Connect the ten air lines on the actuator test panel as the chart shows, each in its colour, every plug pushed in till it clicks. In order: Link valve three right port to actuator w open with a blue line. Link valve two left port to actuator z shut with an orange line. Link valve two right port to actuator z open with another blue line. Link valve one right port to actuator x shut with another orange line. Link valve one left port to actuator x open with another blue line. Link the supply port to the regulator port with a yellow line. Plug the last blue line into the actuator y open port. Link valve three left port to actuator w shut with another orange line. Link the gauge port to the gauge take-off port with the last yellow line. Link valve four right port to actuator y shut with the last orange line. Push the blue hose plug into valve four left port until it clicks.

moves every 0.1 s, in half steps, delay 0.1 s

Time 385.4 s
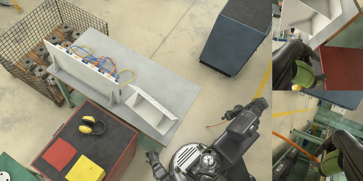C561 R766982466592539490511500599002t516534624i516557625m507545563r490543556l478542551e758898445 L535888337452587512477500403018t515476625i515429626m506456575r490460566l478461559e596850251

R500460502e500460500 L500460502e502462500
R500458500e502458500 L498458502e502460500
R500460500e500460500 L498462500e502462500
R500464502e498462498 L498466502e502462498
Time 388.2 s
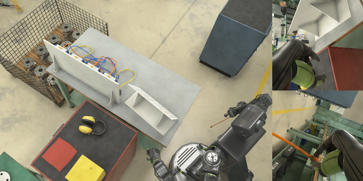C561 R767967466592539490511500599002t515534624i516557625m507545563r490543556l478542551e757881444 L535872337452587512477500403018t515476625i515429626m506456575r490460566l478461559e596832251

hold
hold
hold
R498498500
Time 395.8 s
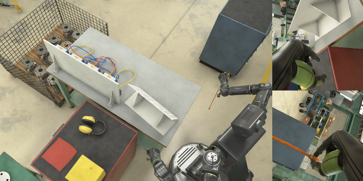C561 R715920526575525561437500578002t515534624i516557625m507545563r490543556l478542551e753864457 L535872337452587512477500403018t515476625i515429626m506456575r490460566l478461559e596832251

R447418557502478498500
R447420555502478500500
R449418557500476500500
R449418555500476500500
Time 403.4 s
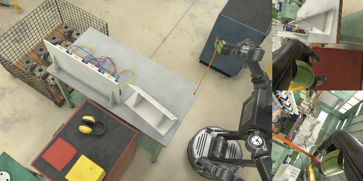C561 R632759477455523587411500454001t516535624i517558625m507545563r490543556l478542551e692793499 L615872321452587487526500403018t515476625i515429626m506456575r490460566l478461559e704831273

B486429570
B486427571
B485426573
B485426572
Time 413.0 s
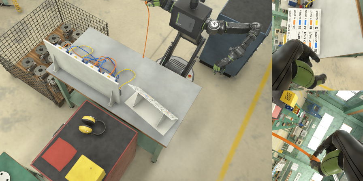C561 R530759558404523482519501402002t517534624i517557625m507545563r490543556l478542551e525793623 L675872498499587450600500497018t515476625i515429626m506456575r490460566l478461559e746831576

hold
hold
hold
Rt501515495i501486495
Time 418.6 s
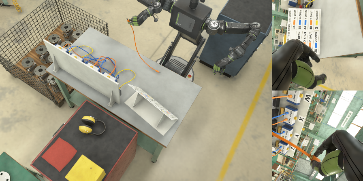C561 R500817573407532519480500402001t515535624i516558625m507545563r490543556l478542551e507809648 L675872498499587450600500497018t515476625i515429626m506456575r490460566l478461559e746832576

R431568546498514494500
R431568546498512494500
R433570546498512494500
R435572546498512492500
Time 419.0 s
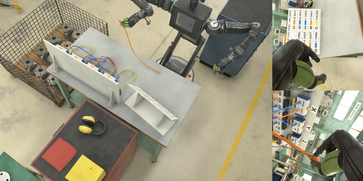C561 R485832583411537527471500404001t515535624i516558625m507545563r490543556l478542551e504820659 L675872498499587450600500497018t515476625i515429626m506456575r490460566l478461559e746832576

R437572545496512492500
R437572545496512492500
R437572545496510492500
R437574545497510490500
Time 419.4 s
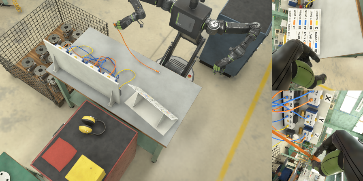C561 R472848593416543534462500407001t515535624i516558625m507545563r490543556l478542551e503830671 L675872498499587450600500497018t515476625i515429626m506456575r490460566l478461559e746832576

R437574545495510490500
R439574545493508488500
R439574545491508483500t500515495i503485495
R439574545489508481500
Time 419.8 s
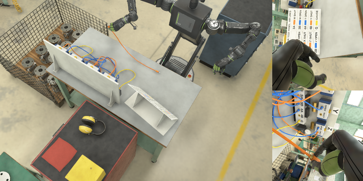C561 R458865602423552538456500410001t515535624i516558625m507545563r490543556l478542551e505837680 L675872498499587450600500497018t515476625i515429626m506456575r490460566l478461559e746832576

R441574545489508479500
R443576543489506477500
R444576541487506477500
R446576539483506475500
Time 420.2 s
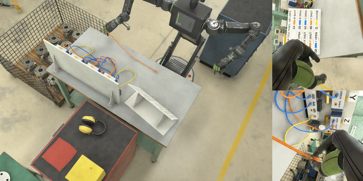C561 R446882611435566537451500413001t513535624i517557626m507545563r490543556l478542551e508840687 L675872498499587450600500497018t515476625i515429626m506456575r490460566l478461559e746832576

R450578539482506471500t503514495i501485494
R452580537480506469500
R452580535480506469500
R458576532482506471500
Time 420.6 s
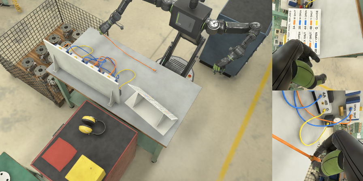C561 R435900619453583530446500416001t513535624i516557626m507545563r490543556l478542551e509842689 L675872498499587450600500497018t515476625i515429626m506456575r490460566l478461559e746832576

R464574528481504473500e487502477
R471572522483502475500t504515495
R475566519485500479500
R481564515485500481500
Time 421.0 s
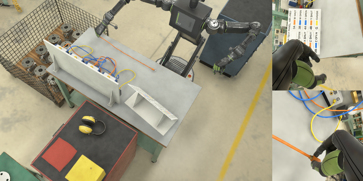C561 R428916624472594520444501417001t514534624i516557626m507545563r490543556l478542551e507843684 L675872498499587450600500497018t515476625i515429626m506456575r490460566l478461559e746831576

R483552511487500483500
R490540507489500487500
R496532504491500489500
R498520502494500492500
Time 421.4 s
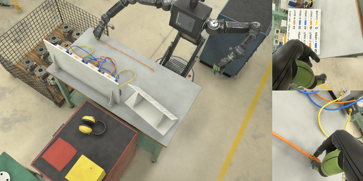C561 R425928626482598512444500417001t515534624i516557626m507545563r490543556l478542551e505848677 L674872498499587450600500497018t515476625i515429626m506456575r490460566l478461559e746831576

R500510498
hold
R502500500500500500500
hold
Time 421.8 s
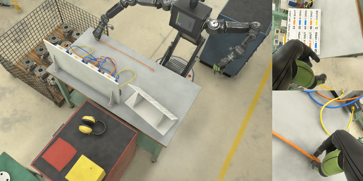C561 R425930626485598510444500417001t515534624i516557626m507545563r490543556l478542551e504851674 L675872498499587450600500497018t515476625i515429626m506456575r490460566l478461559e746831576

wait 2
R502502500t502511496i502489496
Rt501504499i501496499
Rt500499500i500501500
Rt500497500i499503500
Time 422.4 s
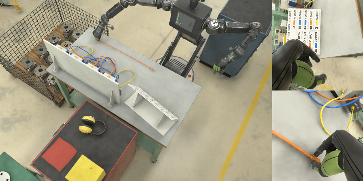C561 R425930626485598510444500417002t515534624i516558626m507545563r490543556l478542551e504851675 L675872498499587450600500497018t515476625i515429626m506456575r490460566l478461559e746831576

Rt500495500i499505500
R500502500t501489500i499512499m500500502r500498504l501498503
Rt501491500m500499507r500499504l500499503
Rt500496500i499510499m500499505r500498507l501498505
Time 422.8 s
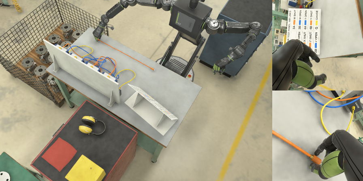C561 R425930626485598510444500417014t515526624i515566625m507544564r490542558l478541553e504851674 L675872498499587450600500497018t515476625i515429626m506456575r490460566l478461559e746831576

Ri500505500r500500504l500499503
Ri500501500m499500505r500500503
Ri500498501r500500502l500500502
Ri500497501r500500502
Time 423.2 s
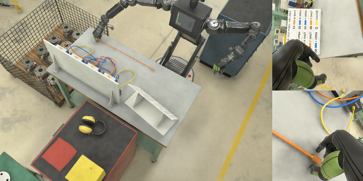C561 R425931626485598510444500417019t515524624i515572625m506543571r490541563l478540556e504851674 L674872498499587450600500497018t515476625i515429626m506456575r490460566l478461559e746831576

Ri500497500m500500502r500500502
Ri500497500l501500501
Ri500497500r500499501
Ri500498500r500499501l500500501
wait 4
R502498496
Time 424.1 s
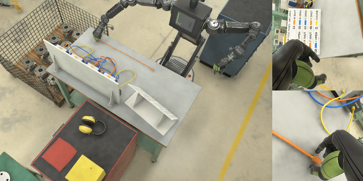C561 R425930626485598510444500417017t515524624i515569625m506543574r490540566l478540559e504851674 L675872498499587450600500497018t515476625i515429626m506456575r490460566l478461559e746831576

hold
R502498498
Ri500501500
hold
L500500500
R502494500 L498504502500498500500
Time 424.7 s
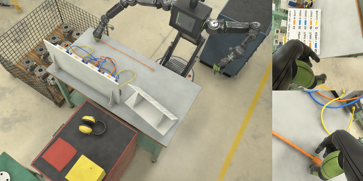C561 R426930626485598510444500417017t515524624i515569625m506543574r490540566l478540559e504851674 L675872498499587450600500497018t515476625i515429626m506456575r490460566l478461559e746831576

R502488500502500502500 L496514502498494500500
R502482500506500508500 L494530502496486498500
R502480500511498517500 L490544499492478496500
R502484500515496523500e501472514 L490550497490472495500e492476492
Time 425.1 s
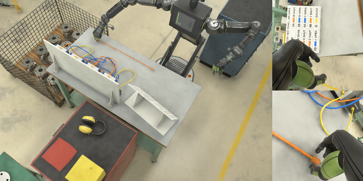C561 R426929626483598512444500417017t515524624i515570625m506543574r490540566l478540559e504850676 L674875499502586449600499503018t515476625i515429626m506456575r490460566l478461559e746829577

R504490496515496525500e501474510 L490552495490472495500
R506492498515496525500 L492552492490472497500e497514474
R506492498517496525500 L495550490490472497500e498536468
R504492496517496525500 L495550488490472495500e498548462
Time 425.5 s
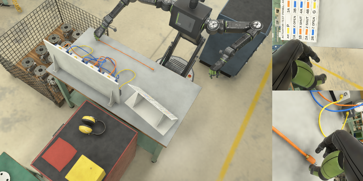C561 R426926626466592521446500416017t515524624i515570625m506543574r490540566l478540559e505845679 L672887497516582445597496523018t515476625i515429626m506456575r490460566l478461559e745827573

R502492498516498529500 L497554486490468495500
R504492500518496531500 L497560486488464495500
R504492498518496531500 L497564486486464495500
R502492496516496529500 L497564488486464493500
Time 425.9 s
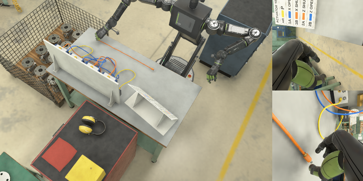C561 R426925627448579531449500414017t515524624i515570625m506543574r490540566l478540559e506846681 L672899495532578446589496546018t515476625i515429626m506456575r490460566l478461559e743837563

R500494496513498521500 L500564492486462493500
R500496498507498510500 L502564498488464495500
L506560504488468495500
L508552508490470495500
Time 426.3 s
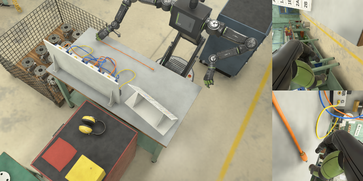C561 R426923626436567537450500413017t515524624i515570625m506543574r490540566l478540559e506847681 L672913493549571449573498568018t515476625i515429626m506456575r490460566l478461559e734842544

L508536508492480496500
L506520506496488498500
L504508504
hold
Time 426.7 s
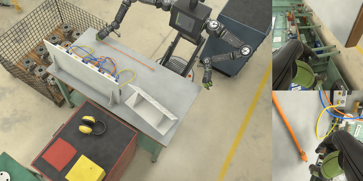C561 R426923626436567537451500413017t515524624i515570625m506543574r490540566l478540559e506847681 L674921495558567454562500578018t515476625i515429626m506456575r490460566l478461559e726847534

hold
hold
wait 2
L504498502
hold
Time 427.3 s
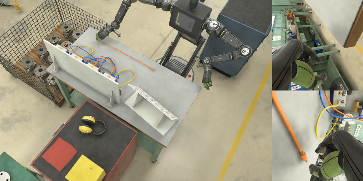C561 R426923626436567537451500413017t515524624i515570625m506543574r490540566l478540559e506847681 L674921495559567454561500579018t515476625i515429626m506456575r490460566l478461559e726847533

hold
hold
R502506500500502502500
R504514500500504502500
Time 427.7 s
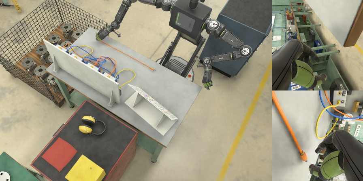C561 R426923626436567537450500413017t515524624i515570625m506543574r490540566l478540559e506847681 L674921495559567454561500579018t515476625i515429626m506456575r490460566l478461559e726847534

R504520500500504500500
R502522502500504500500
R502522502
R502518500
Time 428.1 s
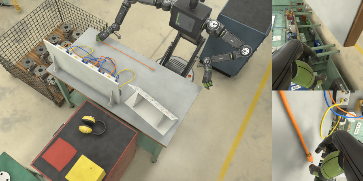C561 R426928626436567539448500415017t515524624i515570625m506543574r490540566l478540559e505849679 L674921495559567454561500579018t515476625i515429626m506456575r490460566l478461559e726847534

R502512502
R502508500
R502504500
hold
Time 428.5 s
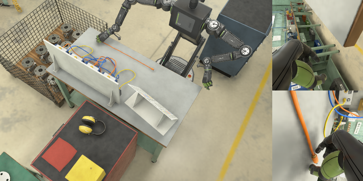C561 R426931626436567539448500415017t515524624i515570625m506543574r490540566l478540559e505851677 L674921495559567454561500579018t515476625i515429626m506456575r490460566l478461559e726847534

hold
Rt500504500i500495500
hold
Rt500504500i500495500
Rt500503500i500494500
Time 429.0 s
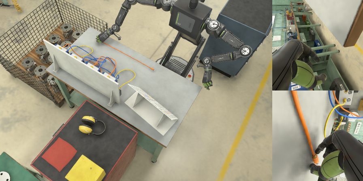C561 R426931626436567539448500415013t515527624i515567626m506543574r490540566l478540559e505851677 L674921495559567454561500579018t515476625i515429626m506456575r490460566l478461559e726847534

Rt500503500i500495500
Rt500503500i500494500
Rt500503500i501494500
Rt500503500i501494500
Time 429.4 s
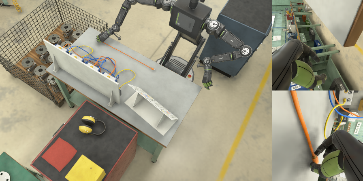C561 R426931626436567539448500415007t515530624i515561626m506543574r490540566l478540559e505851677 L674921495559567454561500579018t515476625i515429626m506456575r490460566l478461559e726847534

Rt500501500i501496499
Rt501503499i501494498
Rt501508498i501491497m500500497r500500498l501500498
Rt501511497i501491497r500500497
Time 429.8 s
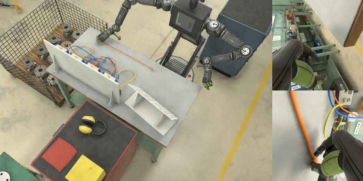C561 R426931626436567539448500415005t515531624i516557626m506543574r490540566l478540559e505851677 L674921495559567454561500579018t515476625i515429626m506456575r490460566l478461559e726847534

Rt501507498i501495498m500500497l501501497
Rt501505499i501496499m500500497r500500497
Rm500500497r500500497l500500498
Rm500500497l500500498
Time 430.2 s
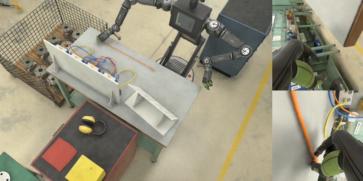C561 R426931626436567539448500415004t515532624i516557626m506543571r490540563l479540556e505851677 L674921495559567454561500579018t515476625i515429626m506456575r490460566l478461559e726847534

Rt500505499m500500497r500501498
Rt501507498i501494497
R500494500t501509498i501492497m500501498r500501498l500501498
R500486500m500501498r500501498
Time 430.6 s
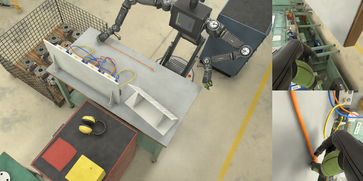C561 R426931626436567539448500415004t515531624i516557625m506544567r490541560l479540554e505851677 L674921495559567454561500579018t515476625i515429626m506456575r490460566l478461559e726847534

R498478498502496500500t501509497i501491497m500500497r500501497l500501498
R496472496504490502500m500500497
R490474491508482506500r500501498l500500499
R487476487510474509500
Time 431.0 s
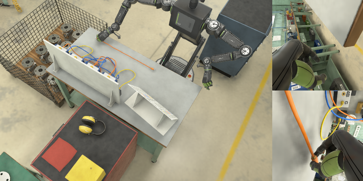C561 R425927626434565537452501412004t515532624i516557625m506544564r490542557l478542552e505850678 L674921495559567454561500579018t515476625i515429626m506456575r490460566l478461559e726847534

R485478485512470509500
R485480487512470509500t501510498i502490497
R483480487512470509500t500509498
R483480487512470509500t501510498
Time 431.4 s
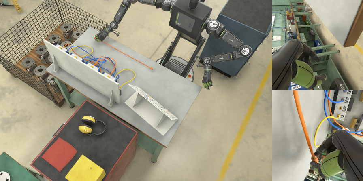C561 R421923622423558526472506404004t515532624i516557626m506545563r490542556l478541551e505849680 L674921495559567454561500579018t515476625i515429626m506456575r490460566l478461559e726847534

R485480489512472509500t500509498
R487482489510474507500
R488484491508480504500
R492488494504488504500
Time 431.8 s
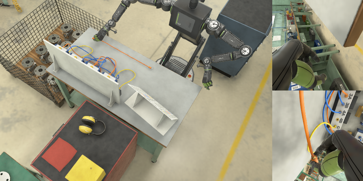C561 R417919619415551514491513401004t515532624i517557626m506545563r490542556l478541551e505848680 L674921495559567454561500579018t515476625i515429626m506456575r490460566l478461559e726847534

R498494496502494502500
hold
R502496500
hold
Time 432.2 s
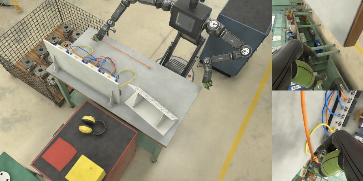C561 R417918618414550512495515401004t515532624i517557626m506545563r490542556l478541551e505848679 L674921495559567454561500579018t515476625i515429626m506456575r490460566l478461559e726847534

hold
Rt502509497i501491497
B500499500
R504498500
R506498498 B501498500
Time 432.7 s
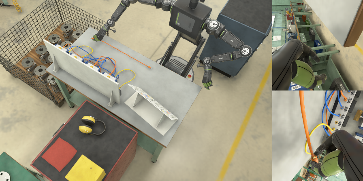C561 R416918618414550512495515401004t516532624i516557626m506545563r490542556l478541551e505848679 L674921495559567454561500579018t515476625i515429626m506456575r490460566l478461559e726847534

R508498498 B501497500
R508496498 B501496500
R508498498 B501496500
R508498498 B501496501
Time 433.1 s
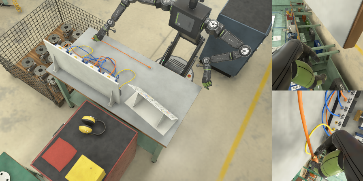C561 R417918618414550512495515401004t516532624i516557626m506545563r490542556l478541551e504848680 L673921496559567454561500579018t515476625i515429626m506456575r490460566l478461559e725847534

R512498499 B501495501
R514496497 B502494500
R512498499 B502494500
R512500497 B502494500
